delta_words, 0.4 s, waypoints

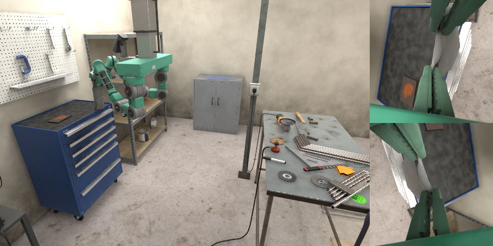R -765 457 1901, -56 83 -8, -81 -53 25, 7. L -784 464 1836, -42 82 39, 81 53 -25, 3. Base. Camera 774, -1 40 91, 100 1 0

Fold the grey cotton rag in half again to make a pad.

R right 1 down 4 tipaway 0 L left 1 down 4 tipaway 0 open 2 B500500500
